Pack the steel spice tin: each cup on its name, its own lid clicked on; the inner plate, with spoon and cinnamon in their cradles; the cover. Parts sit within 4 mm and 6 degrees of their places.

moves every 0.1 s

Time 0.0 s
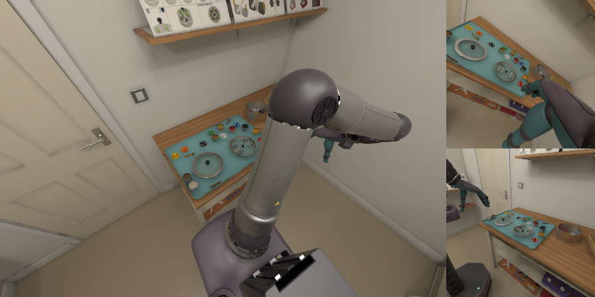C550 R592618346500600500453500588096t515488623i521606624m504606625r487607622l472604602e529534303

R500500499
Rm500498500
Ri498500500m500481499r500489501l500498501
Ri496500500m500456485r500458494l502476507
R499499500i495500500m502444462r502436467l506446496
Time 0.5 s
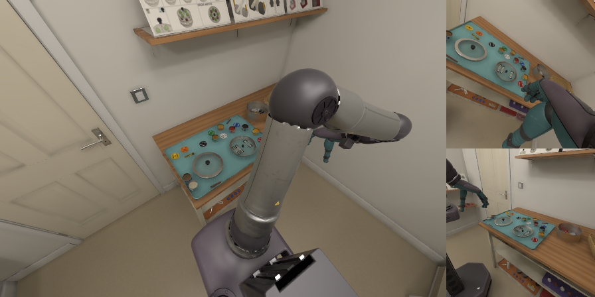C550 R592618346500600500453500588087t515488623i518605624m504574618r487579621l473591608e530534303

Rm502457456r503448447l507438468
Ri498500500m502481468r502476454l504461454
Rm501495486r501496475l502487462
Rm500499493r500500493l500501483
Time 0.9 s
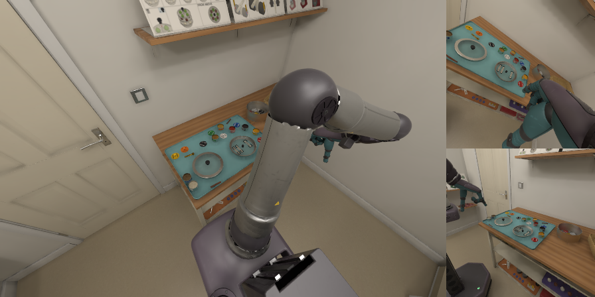C550 R592618346500600500453500588072t515488623i516605624m506544579r490540569l478539563e529534303

Rt500501500i499499500m500500495r500500496l501500495
R494504505t500511501i499489501l501500498
R486511515t500512501r500500499
R474520529500501500500t500515501i500485501l500500499
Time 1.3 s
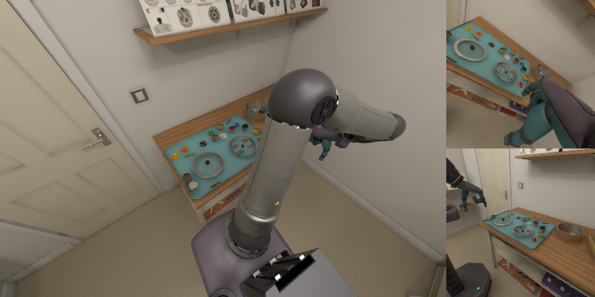C550 R590620349500600500453500588056t515498624i515595625m506544574r490540566l479539560e529534303

R465527540500502500500t500513500i500487500
R458532547t500513500i500487500
R456534550500502500500t500513500i500488500
R455534551t500512500i500488500
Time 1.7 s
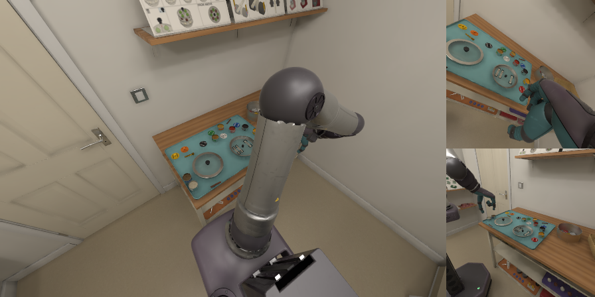C550 R578630363500600499455500589033t515514624i515579625m506544574r490540566l479539560e526535306

R455534551501502500500t500510500i500488500
R454534551501502500500t500509500i500490500e487510524
R454535551501502500500t500508500i500495500
R454535551500502499500t500502499i500495499
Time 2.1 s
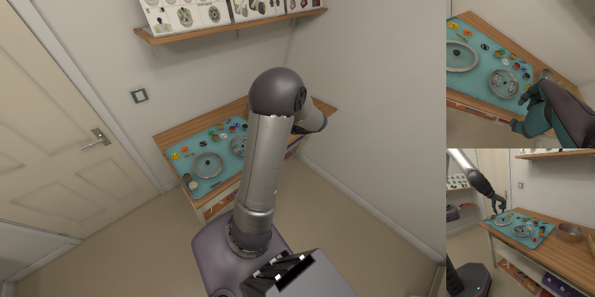C550 R565639378499600500456500590018t515523624i515569625m506544574r490540566l479539560e522538313

R455535551500502499500t501516496i502481495m500500498r500501498l500500498
R455535551501502499500t500506499i501493499m500500499r500500499l500500499
R455535551501502500500t502519495i503483495m500500498r500500498l501501498
R455535551501502500500t499494502i498511503m500500501r500500501l501500501
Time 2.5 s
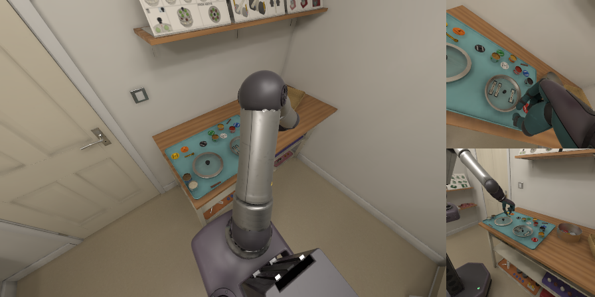C550 R550652396500600499458501591000t516538621i517553622m506544573r490540565l479539558e519543322

R455534551501502500500e483526535
R455534551501502500500i498513503m500500502
R455534551501502500500
R455535551501502500500
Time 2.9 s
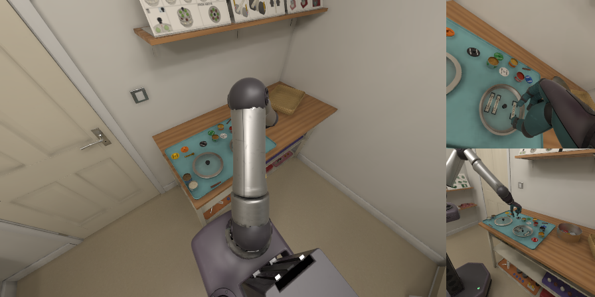C550 R536663412500600499460501592013t515527624i515566625m506544574r490540566l479539559e514551333

R455534551501502500500
R455535551501502500500
R455534551501502500500e477543531
R455534551501503500500
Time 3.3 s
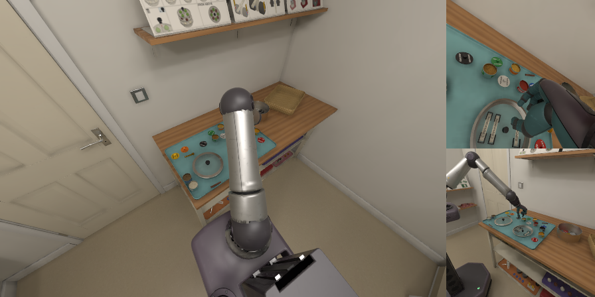C550 R522674429500600499462501592013t515527624i515566625m506544575r490540566l479539559e508563343

R455534551
R455534551501502500500
R456534551501502500500
R458533549501502500500
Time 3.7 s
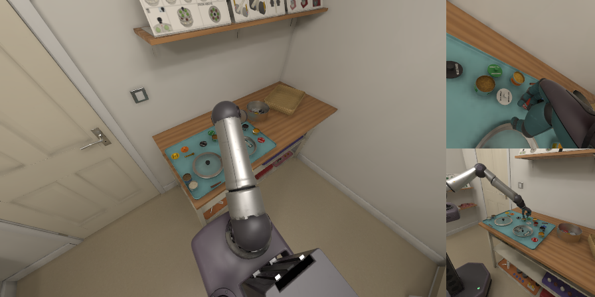C550 R509685445500600499464501593013t515527624i515566625m506544575r490540566l479539559e501579352

R461530544
R470523533
R482513519501501500500
hold
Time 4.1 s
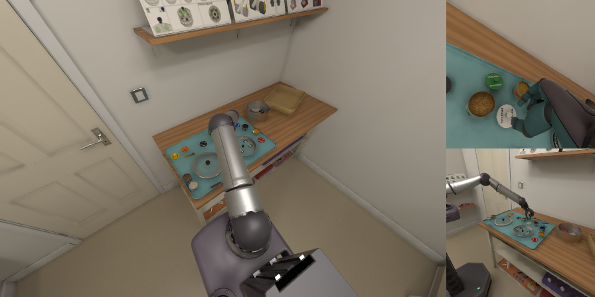C550 R500692455500600500465500594013t515527624i515566625m506544575r490540566l479539559e497595356

R499500502
hold
hold
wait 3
R501498497
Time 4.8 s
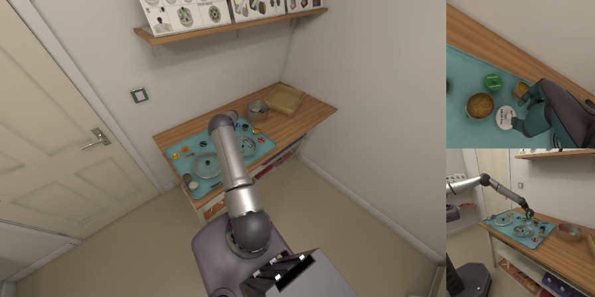C550 R499692456500600500466500594013t515527624i515566625m506544575r490540566l479539559e497596356

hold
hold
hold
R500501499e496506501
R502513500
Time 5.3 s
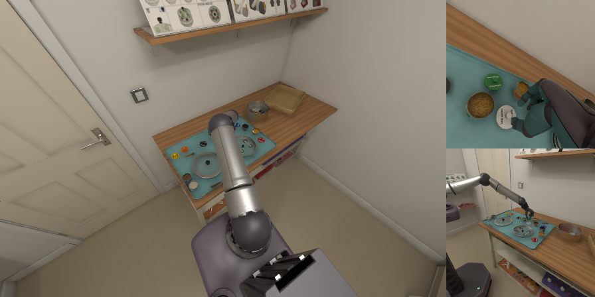C550 R500692455500600500466500594013t515527624i515566625m506544575r490540566l479539559e496595356

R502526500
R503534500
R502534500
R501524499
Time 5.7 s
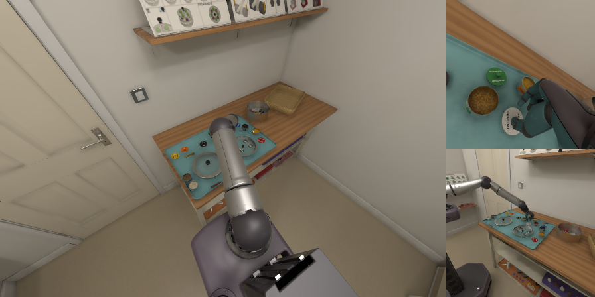C550 R500701456500600500466500594013t515527624i515566625m506544575r490540566l479539559e497602358

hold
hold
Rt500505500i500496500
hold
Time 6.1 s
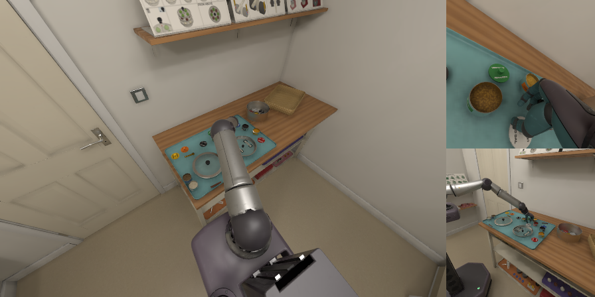C550 R500704456500600500466500594012t515528624i515566625m506544575r490540566l479539559e498604358

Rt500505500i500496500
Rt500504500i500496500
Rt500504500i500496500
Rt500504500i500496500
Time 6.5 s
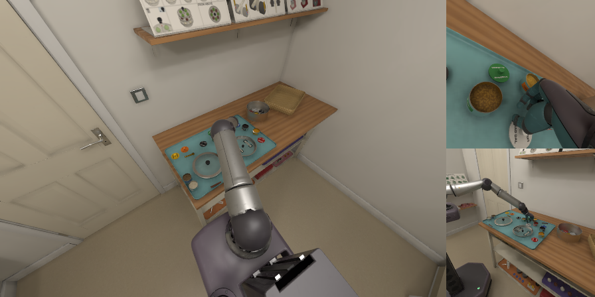C550 R500704456500600500466500594004t515534624i516561625m506544574r490540566l479539559e498604358

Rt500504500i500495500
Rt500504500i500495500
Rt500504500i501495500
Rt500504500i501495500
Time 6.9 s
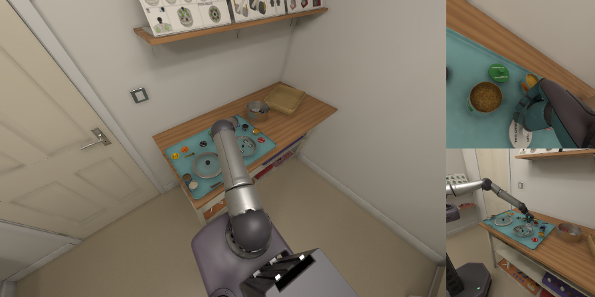C550 R500704456500600500466500594000t515538624i516555626m506544574r490540566l479539559e498604358

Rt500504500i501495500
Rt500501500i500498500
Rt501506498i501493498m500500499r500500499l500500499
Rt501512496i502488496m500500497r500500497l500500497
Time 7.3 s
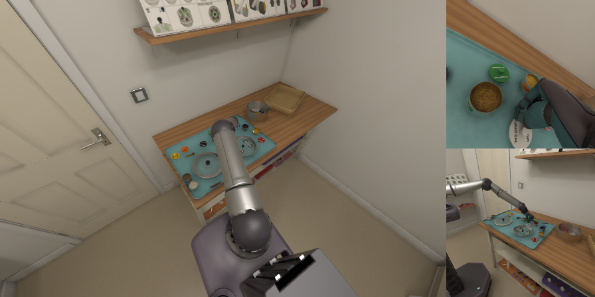C550 R500704456500600500466500594000t515540625i517552626m506544574r490540566l479539559e498604358

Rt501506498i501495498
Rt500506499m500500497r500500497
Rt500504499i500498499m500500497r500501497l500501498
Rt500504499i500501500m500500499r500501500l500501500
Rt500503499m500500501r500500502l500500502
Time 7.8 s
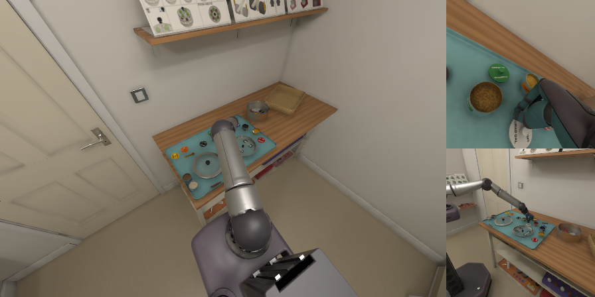C550 R500704456500600500466500594000t515539625i517550625m506544570r490541562l479540556e498604358

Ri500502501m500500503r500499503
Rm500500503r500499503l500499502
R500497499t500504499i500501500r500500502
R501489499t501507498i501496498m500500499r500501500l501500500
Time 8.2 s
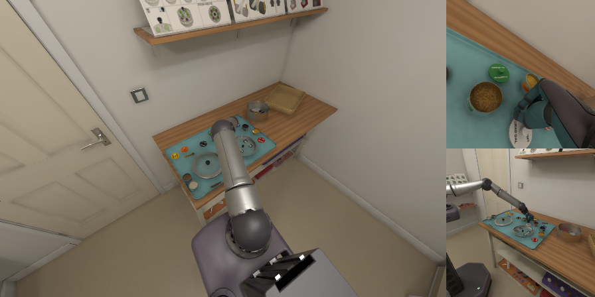C550 R500704456500600500466500594000t515540625i517552626m506544573r490540565l478539558e498604358

R503479498r500500498l501501499
R509470495t500501499i499502500m500500499r500500499
R516466492t500492499i498513501m500500501r500500501l500500501
R524472488t500486499i498519501m500500503
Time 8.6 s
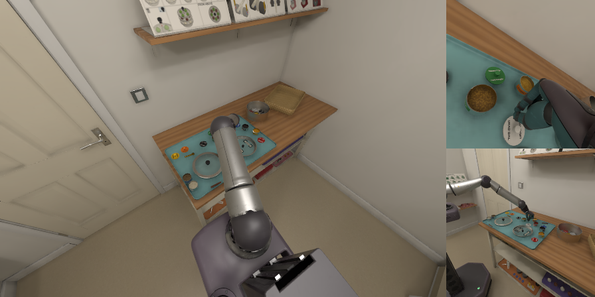C550 R502697455500600500466500594000t514538624i517552626m506544572r490540564l479540558e499598357

R526481487i498518501e509479497
R520491490t500492500i499509499l500500501
R511496494
hold
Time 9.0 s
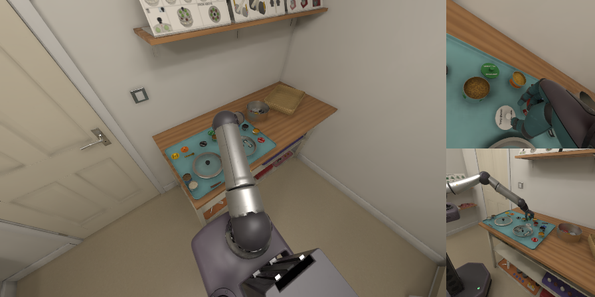C550 R509693452500600500466500594015t514526624i515568626m506544575r490541566l479539559e501592356

hold
Rt500501500
hold
R501502499
R500513499
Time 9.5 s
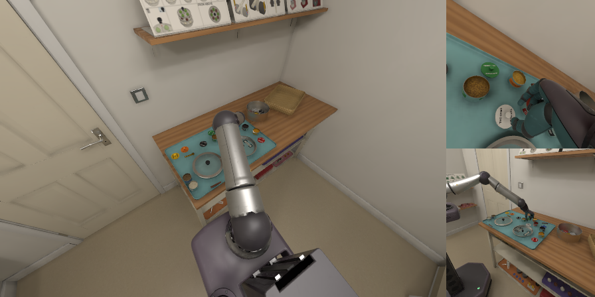C550 R509693452500600500466500594014t515527624i515568625m506544575r490541566l479539560e501592356

R500525498
R500533498
R501532498
R500522499
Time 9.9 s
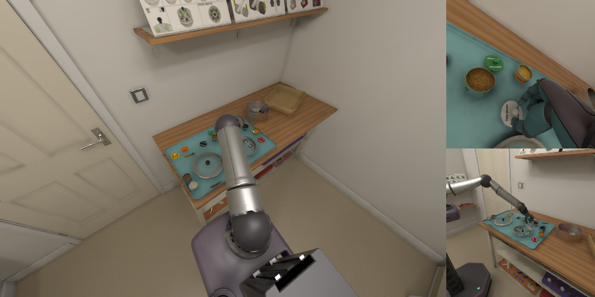C550 R509702452500600500466500594014t515527624i515568625m506544575r490541566l479539560e503597358

hold
R500504499
Rt501504500i500497500
hold
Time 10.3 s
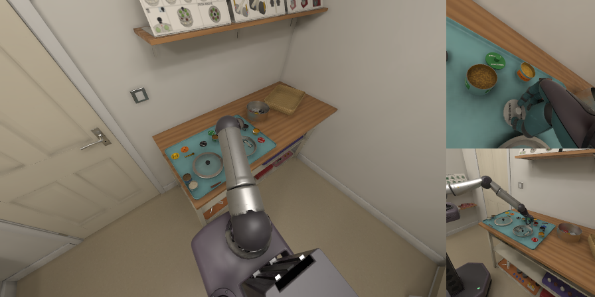C550 R509704452500600500466500594012t515528624i516567625m506544575r490541566l479539560e503599359

Rt500504500i500497500
Rt500503500i500496500
Rt500503500
Rt500503500i500496500
